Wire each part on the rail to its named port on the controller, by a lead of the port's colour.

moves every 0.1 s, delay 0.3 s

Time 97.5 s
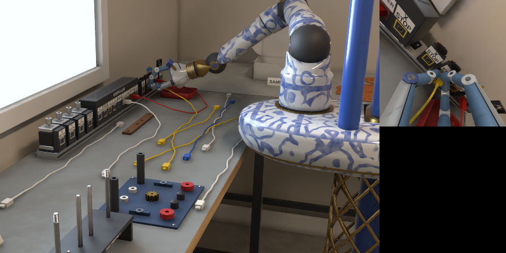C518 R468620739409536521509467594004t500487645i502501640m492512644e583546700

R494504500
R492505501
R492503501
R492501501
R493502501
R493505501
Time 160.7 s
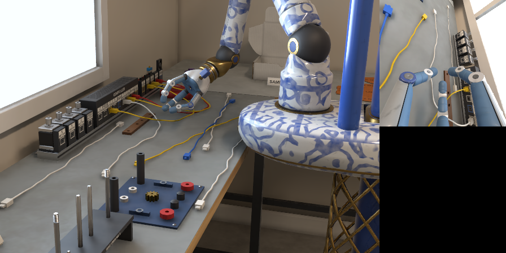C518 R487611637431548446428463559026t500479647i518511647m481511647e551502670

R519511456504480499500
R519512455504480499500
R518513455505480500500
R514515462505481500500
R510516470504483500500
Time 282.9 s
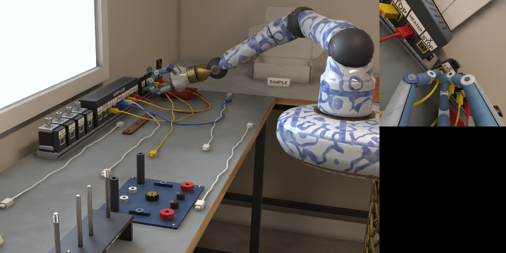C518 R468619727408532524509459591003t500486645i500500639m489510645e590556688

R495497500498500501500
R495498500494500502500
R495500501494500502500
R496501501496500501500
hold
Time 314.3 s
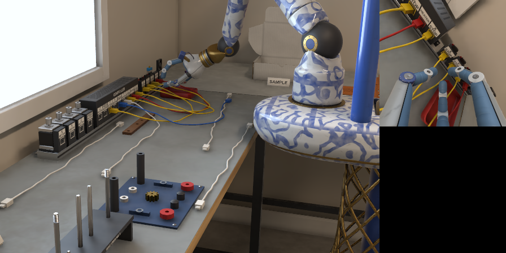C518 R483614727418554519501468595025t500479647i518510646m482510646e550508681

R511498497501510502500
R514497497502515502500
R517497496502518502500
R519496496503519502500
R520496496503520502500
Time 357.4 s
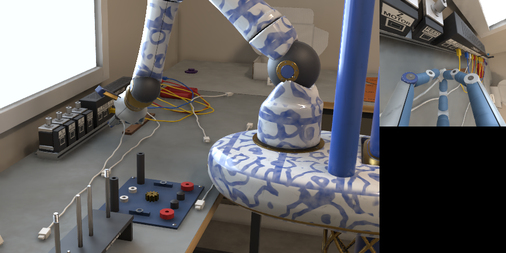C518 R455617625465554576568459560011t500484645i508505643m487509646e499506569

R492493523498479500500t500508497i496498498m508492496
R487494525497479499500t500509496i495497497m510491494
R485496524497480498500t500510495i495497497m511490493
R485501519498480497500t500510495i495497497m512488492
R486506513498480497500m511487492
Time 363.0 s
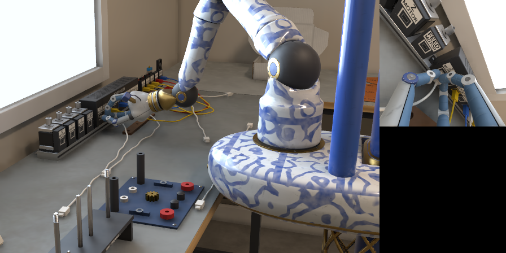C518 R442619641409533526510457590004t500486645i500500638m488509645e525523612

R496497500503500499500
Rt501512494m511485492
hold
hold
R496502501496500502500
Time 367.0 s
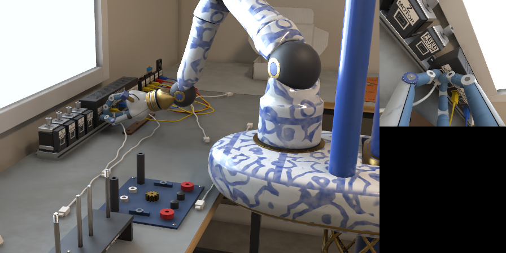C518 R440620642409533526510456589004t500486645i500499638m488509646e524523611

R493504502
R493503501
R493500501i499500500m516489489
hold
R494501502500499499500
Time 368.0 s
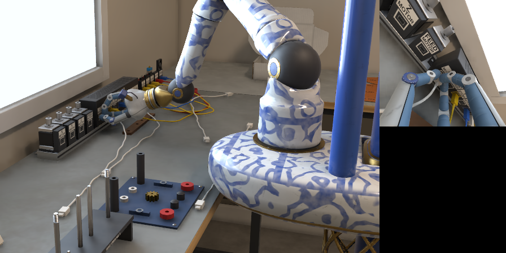C518 R440620642411538525507457590004t500486644i501501638m489510645e524522610

Rt500509496i498499499m510488493
Rt500507497i499499500m508488495
Rt500509495i498498498m510487493
Rt500511495i496497497m512486492
Rt500511494i495497496m513486491
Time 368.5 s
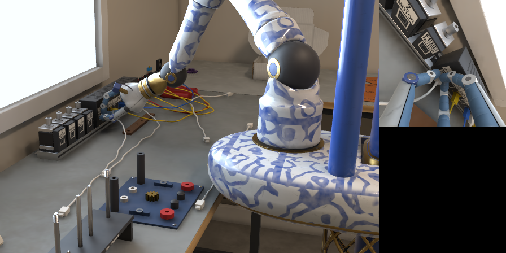C518 R440619642419554523500461592005t500486645i502501639m489510645e523514605

Rt500509496i496498498m510490494
R500500499t500503498i499499499m503496498
Rt500499500i501500500m499500500
Rt500498500i502501500m499500500
Rt500498500i503502501m498500500
Rt500498500i503502501m498500500
R502499499t500498500m498500500
R504498499m498500499
R505497499m498500499
R509493497m499500500
R513489495500499500500t500499500i505503502
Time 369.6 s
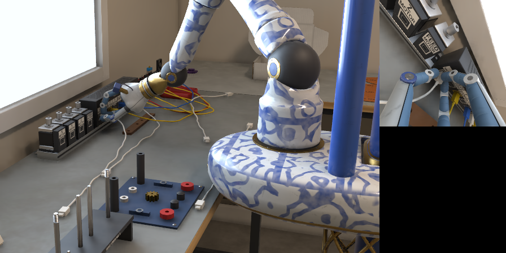C518 R440619641419554523500461592012t500482645i505502640m486513646e524514605

R515486487500496501500t500498501i509505505m498499501e510485492
R515487478500493501500t500498501i510506506e510486492
R512492465501488502500t500498501i508505505m498498501
R511495456501483503500i505503503
R509496451500480503500i503502501
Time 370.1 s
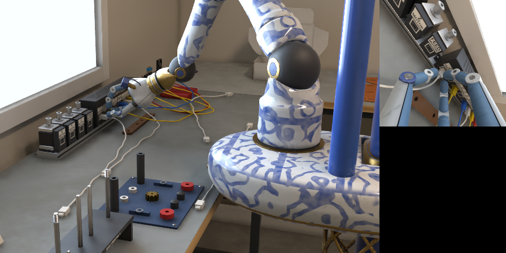C518 R447614636417553519496461592020t500481646i512507644m484512646e528508602

R508497448500479503500i502501500m499500500
R507498448500479504500
R505498448500479503500i501501500
R500498449500479502500
R495499449500479501500
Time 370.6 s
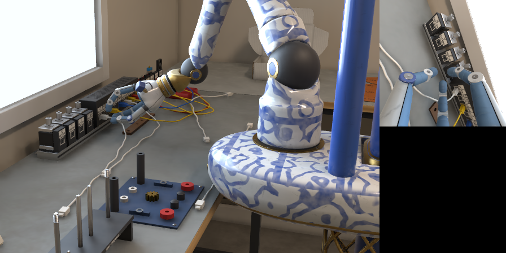C518 R451612610413548492469458585025t500479646i517510646m482511647e532505601

R491500450500479500500
R489500452500479500500
R488500452500479500500
R488500452500479500500
R488500451500479500500
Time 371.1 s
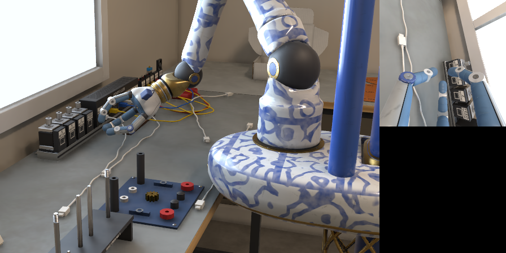C518 R449611585420547464443457570026t500479647i518511646m482511647e529505600

R489500451501479499500
R490502450501479499500
R491504448502480499500
R493507446502481499500
R495510444503481498500
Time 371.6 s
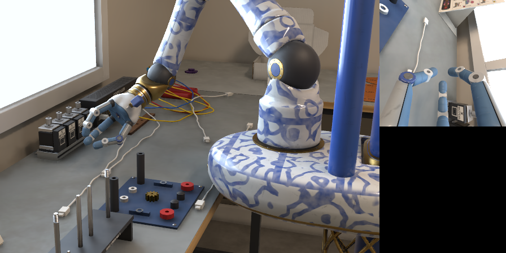C518 R443611559439548437421457544026t500479647i518511646m482511647e518508596

R495511443504482498500
R495512445504482499500
R497514451504482499500e473514477
R497516461504484499500
R497514475503488499500
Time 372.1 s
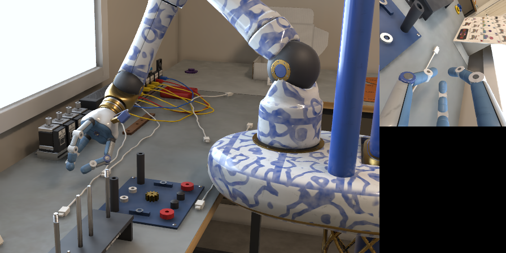C518 R440616530464553423410458513026t500479647i518511646m482511647e503512586

R498511487502492500500
R500506495501496500500
hold
hold
R500499501500500500500
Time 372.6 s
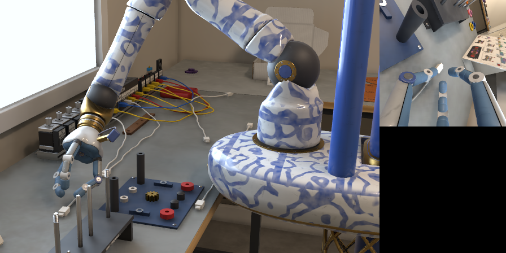C518 R438623515483557420409459490026t500479647i518511646m482511647e492518576

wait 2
R500500500
hold
R500500499
R499501496
R499503493
R498506490
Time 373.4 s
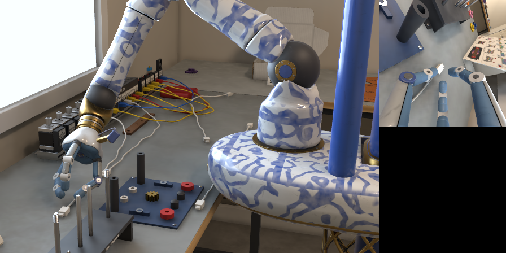C518 R438623515484557420409459489026t500479647i518511646m482511647e491519575

R498508489
R499510492
R500510495
R500508498
R500505499
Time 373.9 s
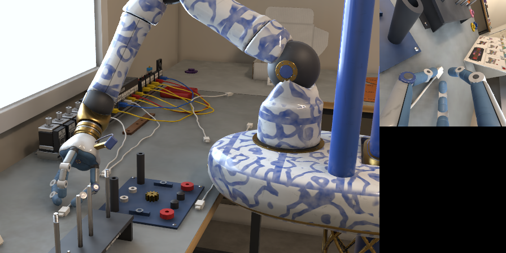C518 R438626511484557420409459489026t500479647i518511646m482511647e489521574

hold
Rt500498501m499499500
Rt500497501
Rm499498500
Rt500500501i498499500m501497500
R499503500t500502501i496498500m503497500
R499504500t500503501
R499504500t500501500i497498499m502497499
R499504501t500502499i494496497m505495497
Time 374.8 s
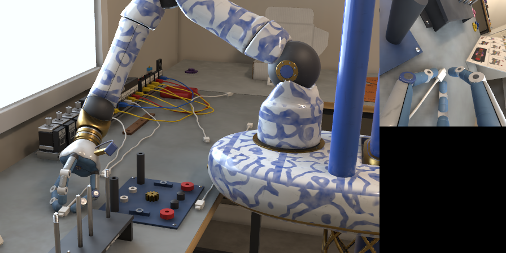C518 R438629510484557420409459489023t500482646i517510646m484511646e488523574

Rt500504498i491494495m509492495
R498503501t500504498
R498500501t500504498m509491495
R498495501
R499487500m507491496
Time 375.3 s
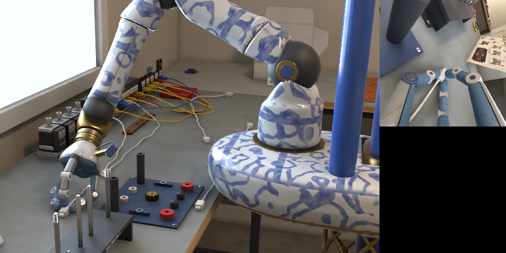C518 R438629510484557419409459489013t500486644i510506644m487511646e488524574

R500480500t500505499i501501501m504493497e509485499
R501478500t500503499i504503502m500495499
R501480500t500502500i505503503m499495500
R500487500
Rm501495499
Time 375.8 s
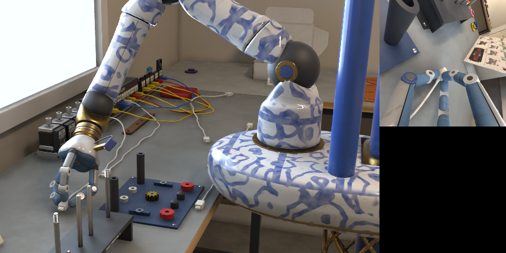C518 R437625510484558420409459489009t500484645i506503642m489510645e490520574

Rm502496498
Rt500504498i499500500m504496498
hold
hold
R499497502500503500500t500505498i498499499m506495497
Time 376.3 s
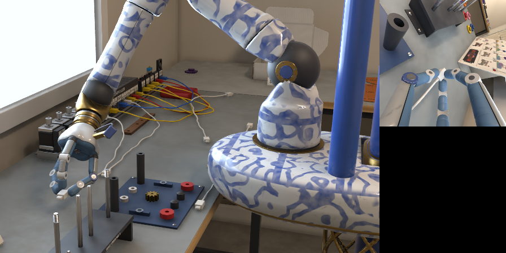C518 R438619510484558420409459489014t500484646i510506644m486508646e492516572

R498493504499506500500i498498499
R497487508499511501500m506494497
R496483511498516501500t500505498
R496480513498519501500
R495479513498520501500
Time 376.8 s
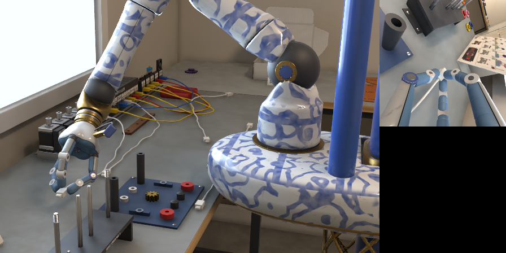C518 R437618511480557420409459493012t500485646i509505644m487509646e493515573

R495479513498520501500e522482509
R495479513498520501500e521482505
R495479514498520501500
R495479513499520501500
R494479513499521501500t500506497i499500499m505493496
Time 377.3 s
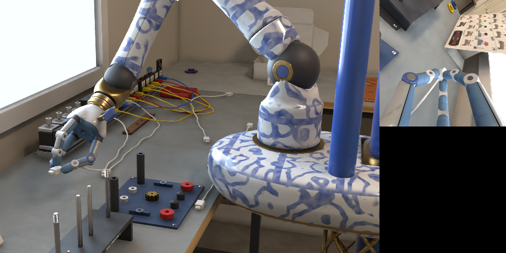C518 R434608518455554429413458524011t500485646i508504643m487509646e504506578

R494479513499521502500t500505498m504493497
R495481517499521502500
R496482520499521501500t500507497i499499499m506492496
R497484524499521501500t500508497i497498499m508492495
R498486527500520501500t500509496i496498498m509491494
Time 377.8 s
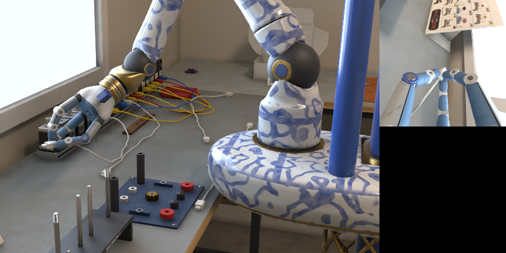C518 R431597525431552449428457554010t500485646i507504643m487509646e513495571

R499488530500520500500t500510495i495497497m511489493
R499488531500521500500t500511495i495497497m512488492
R499488530500521500500t500511494m512487491
R499488530500521500500
R498488531500521500500
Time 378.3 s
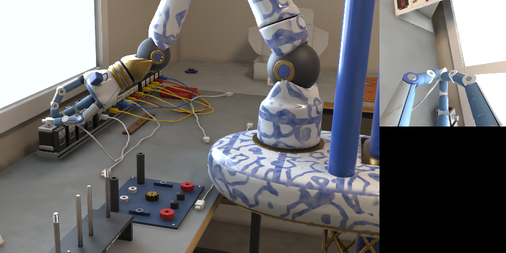C518 R429589541416551480455457579006t500486645i502501640m488510646e523486559

R499489531500521500500
R501493534500519500500
R503497538501515500500
R507505545501511500500t500509496i501500500m509487493
R511511550500508500500t500508496i502501501m507488494
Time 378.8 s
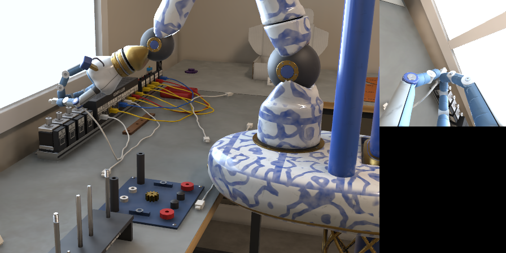C518 R429583557414551511487457589005t500486645i501501640m488510646e528483553

R514514552500506500500t500507497i503502502m506488495
R515516552500505500500t500506498i504503503m504490497
R514521549500504499500t500505498i505503503m502492498
R513526546499503499500m503492497
R513534540499502498500i502501501
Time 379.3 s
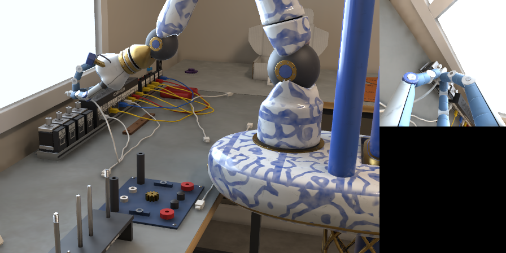C518 R434587582417550525501457590007t500485646i503502641m487509646e526485561

R512541534498500497500
R508543529498499497500
R504540525497499497500
R497533517497500497500m506494496
R491525511498500497500i498499499m508493495
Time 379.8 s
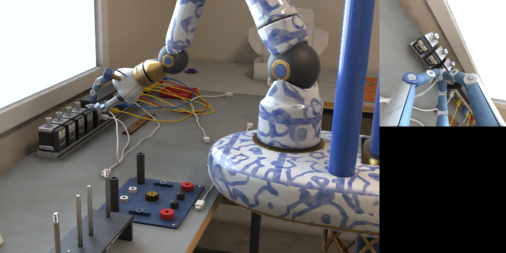C518 R441604603420554526503459591011t500485646i507504643m485508647e518496579

R490517505499499497500t500508496i497498498m510492494
R493509503499499498500t500509496i496497498m511491494
R497504501499500499500t500507496i498499499m508491495
Rt500504498i503502502m504493497
Rm504492497
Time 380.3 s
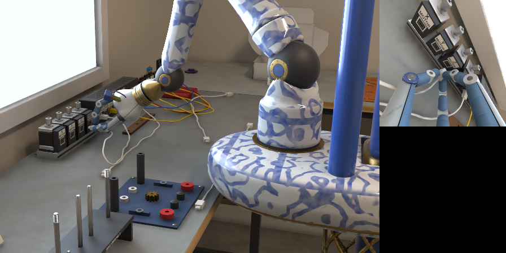C518 R439618610422558523500462593010t500485646i506503642m486509646e513504587

hold
Rm504493497
hold
hold
R495498502501499498500
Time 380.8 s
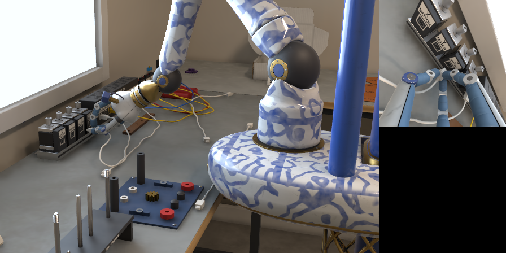C518 R439619610423559523499463593011t500485646i507504643m486508646e512505588

R490497503502499496500
R489498503502499496500
R492499502501500498500
R495499501
R496499500
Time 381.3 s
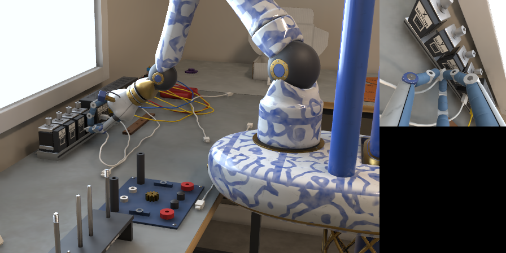C518 R436619611425561523497462592011t500485646i508504643m486508646e512504587

R497500501
R498502502
R498501502t500507497i498499499m508494496
R497500501t500508496i496498497m509493495
R496500501496500501500t500510496i495497497m511492495
